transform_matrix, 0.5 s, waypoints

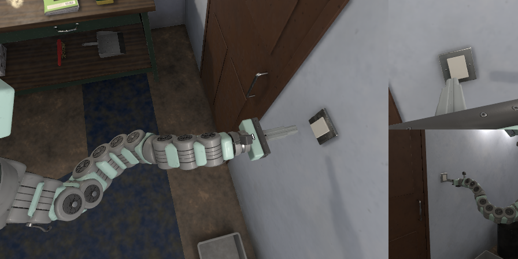R 855 -155 1281, 98 -21 -1, -21 -98 0, 0. Base. Camera 460 -243 1916, 20 31 -93, 89 -44 4
matrix: 0.014 -0.210 0.978 0.855 0.000 -0.978 -0.210 -0.155 1.000 0.003 -0.013 1.281; gripper: 0.000
base: 0.000 0.000 0.000

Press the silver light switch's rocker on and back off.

matrix: 0.003 -0.211 0.977 0.854 0.002 -0.977 -0.211 -0.172 1.000 0.002 -0.003 1.286
